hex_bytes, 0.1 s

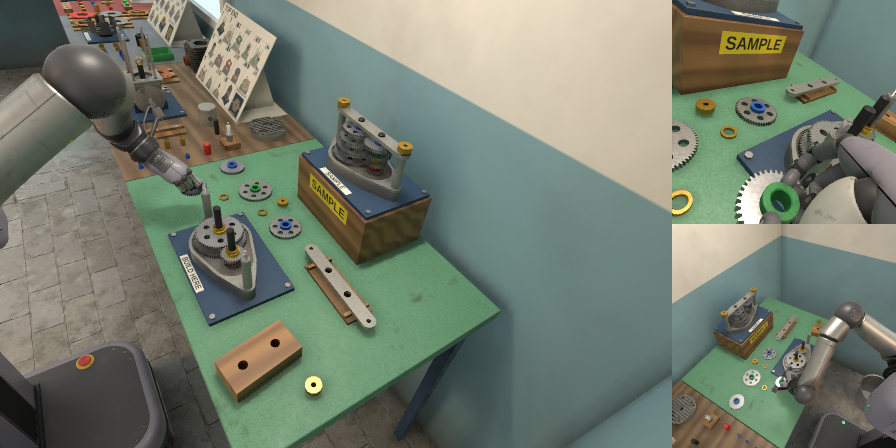R -275 552 711, 26 89 37, 80 1 -60, 12, tips 14 23 91, 16 58 92, 5 38 53, -9 36 47. Base. Camera 636, 7 67 74, 99 -10 0

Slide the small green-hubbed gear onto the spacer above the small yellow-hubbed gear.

83B7FF78F800800800FFF800800800800800800800800800800800800800800800
